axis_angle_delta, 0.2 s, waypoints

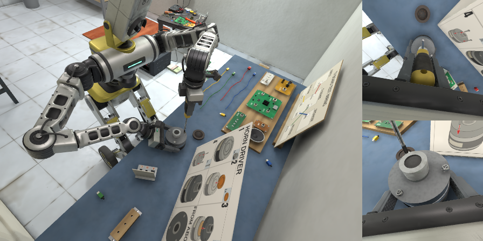R 440 -51 804, 57 65 -50, 75 -66 0, 92. L 453 -17 996, 0 0 -100, 81 -59 0, 32. Base. Camera 749 -440 1538, -39 51 -77, 71 69 10

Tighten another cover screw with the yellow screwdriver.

right position: 0.0 0.1 0.0; rotation: -0.68 0.26 0.69 1.1; gripper: 8.8
left position: 0.1 -0.1 0.0; rotation: -0.02 -0.01 1.00 30.0; gripper: 1.8
base: 0.0 0.0 0.0
